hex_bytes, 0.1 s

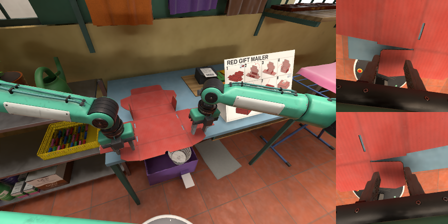R 138 476 372, -7 100 -2, 96 7 29, 46. L -169 477 277, 7 100 2, 95 -7 30, 47. Base. Head 4 44. Camera 514, 0 70 72, 100 0 0

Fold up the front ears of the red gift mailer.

8037AC79A85B7FE80299C7FF85379E7A38047FF977800800800800800
